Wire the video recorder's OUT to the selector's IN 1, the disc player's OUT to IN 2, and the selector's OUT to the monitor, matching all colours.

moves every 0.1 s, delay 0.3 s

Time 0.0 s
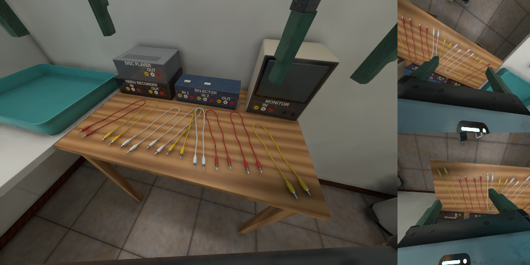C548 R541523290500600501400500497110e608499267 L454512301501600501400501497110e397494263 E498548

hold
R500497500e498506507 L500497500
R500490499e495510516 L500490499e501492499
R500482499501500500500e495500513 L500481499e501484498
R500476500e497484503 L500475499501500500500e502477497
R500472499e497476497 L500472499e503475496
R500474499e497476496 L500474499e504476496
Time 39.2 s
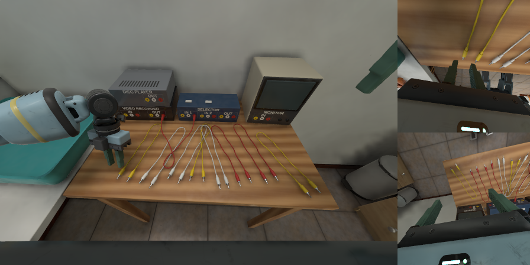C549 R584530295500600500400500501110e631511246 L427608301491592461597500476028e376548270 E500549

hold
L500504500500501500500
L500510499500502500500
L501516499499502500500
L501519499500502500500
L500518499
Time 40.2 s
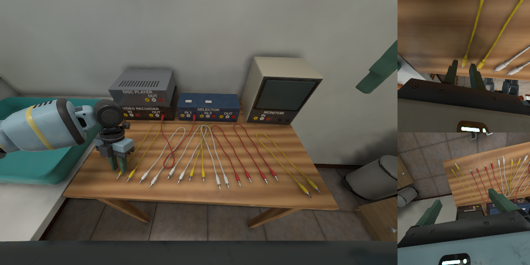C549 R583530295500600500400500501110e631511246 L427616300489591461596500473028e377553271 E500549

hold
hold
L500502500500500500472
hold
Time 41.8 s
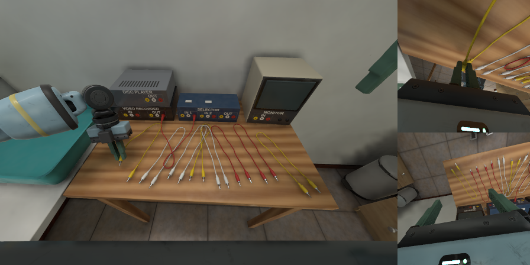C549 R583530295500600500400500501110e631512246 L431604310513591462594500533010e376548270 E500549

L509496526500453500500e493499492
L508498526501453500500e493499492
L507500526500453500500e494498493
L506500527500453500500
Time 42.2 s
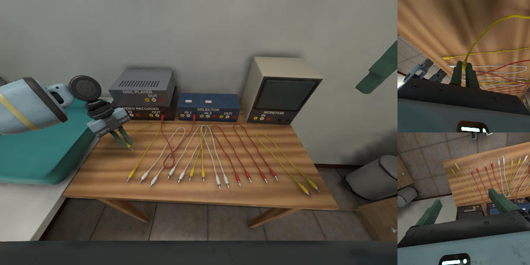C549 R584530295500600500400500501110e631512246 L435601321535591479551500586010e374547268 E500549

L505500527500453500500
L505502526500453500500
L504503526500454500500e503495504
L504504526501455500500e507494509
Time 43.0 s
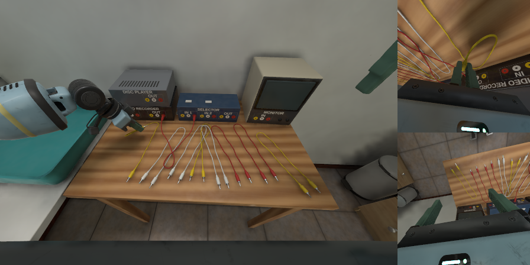C549 R584530295500600500400500501110e631511246 L440603344527591530426500567010e375545269 E500549

L501514529500465500500
L501513525500476500500
L500512518500488500500
L499507510501495500500
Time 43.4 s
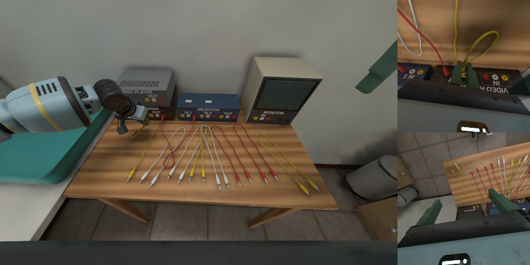C549 R583530295500600500400500501110e631511246 L440607356505592540401500513010e385546279 E500549

L500503504
hold
hold
hold
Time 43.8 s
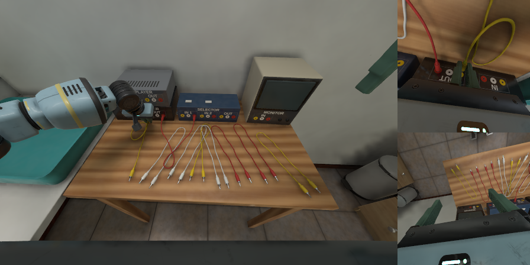C549 R584530295500600500400500501110e632512246 L441611362500591541400500501010e390548282 E500549

hold
hold
L500499502
L501498505
L501499506
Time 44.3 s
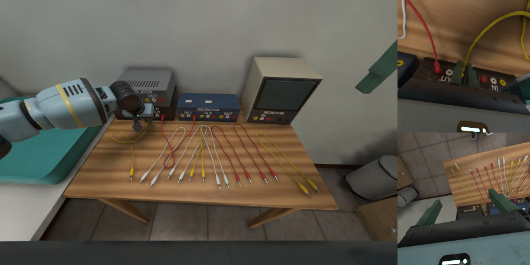C549 R584530295500600500400500501110e631512246 L441611362500591541400500502010e390548282 E500549

L500500505
L500500504
L501500504
L500500506
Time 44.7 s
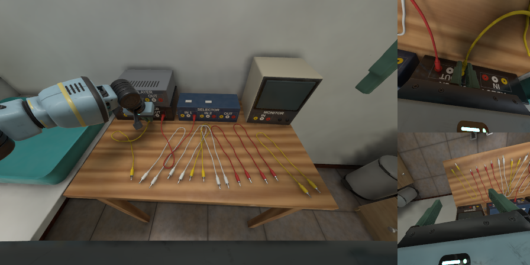C549 R584530295500600500400500501110e631512246 L441611364501591541400500502010e391548283 E500549

L500499507
hold
hold
hold
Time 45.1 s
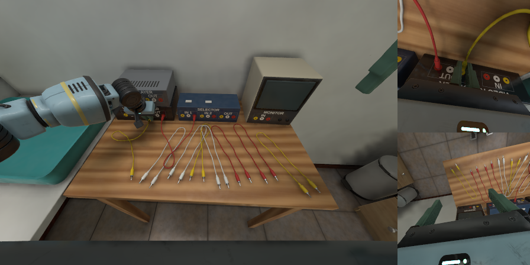C549 R584530295500600500400500501110e631512246 L441611366501591540400500502010e393548284 E500549

L500500505501500500500
L500500509503500500500
L500501511505500500500
L500501511507500500500
L499500510506500500500
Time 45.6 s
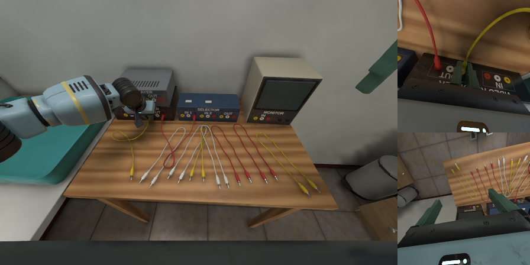C549 R584530295500600501400500501110e631512246 L441611367501591541400500502010e394549284 E500549

L499500510
L499500510500499500500
L499499510497499500500
Le508496506
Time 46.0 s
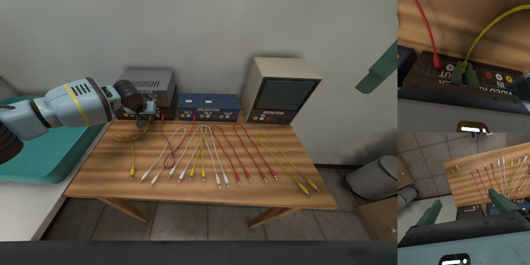C549 R584530295500600501400500501110e632512247 L441611368501589545400500502011e393550285 E500549

hold
hold
hold
L499499506502500499500
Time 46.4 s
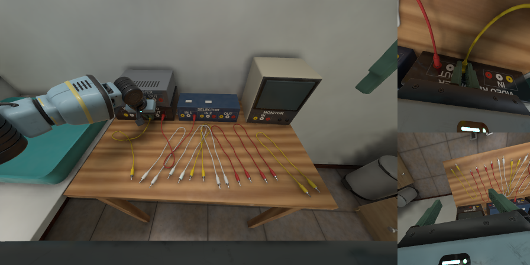C549 R584530295500600501400500501110e631512247 L441611368500592540400500502010e395548286 E500549

L499499503501500499500
L500499500
L500499498501499500500
hold
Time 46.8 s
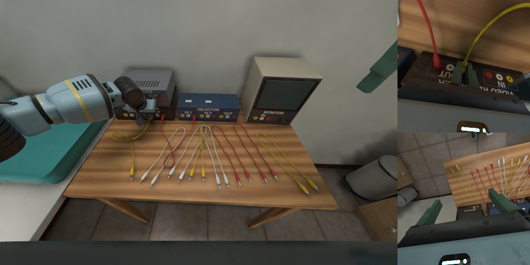C549 R583530295500600501400500501110e631511246 L441611368501592540400500502011e395548285 E500549

L500499498
hold
hold
L500499497499500500511
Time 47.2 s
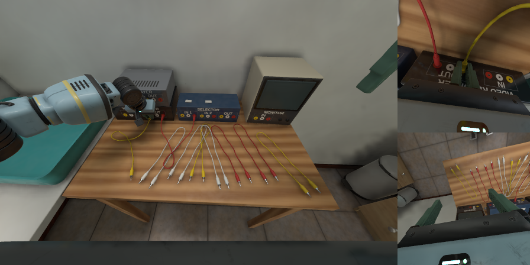C549 R583530295500600500400500501110e631511246 L441611367501591541400500502011e394548284 E500549

hold
hold
hold
L500495498500502500500
L500487492500504500500
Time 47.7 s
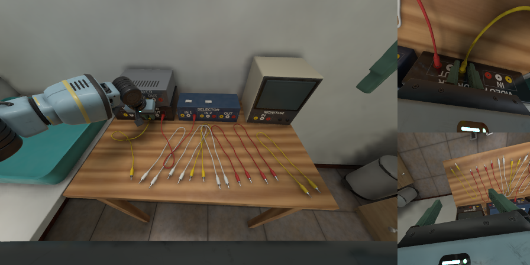C549 R583530295500600500400500501110e631511246 L441610367501591540400500502022e394548284 E500549

L501479484500513500507
L502476475500527500500
L502478469500538500500e471491478
L502484467500543500500e474494479
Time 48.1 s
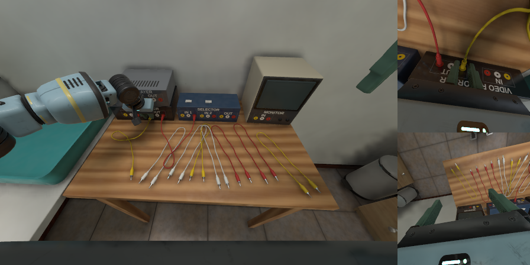C549 R584530295500600500400500501110e631511246 L441605363505591540401500511027e390546282 E500549

L503489468500546500500e479499481
L503494468499547500500e484503484
L502494468500547499500e489503489
L501498468500547500500e493505493
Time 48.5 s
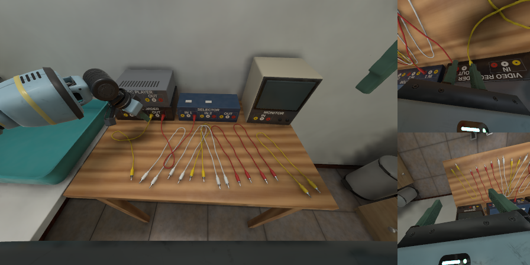C549 R584530295500600500400500501110e632512246 L442598350526591531425500566029e379544273 E500549

L500499468500547500500e497505497
L500498468500547500500e501503501
L499500468499547500500e504503504
L498501468499547500500e505502505
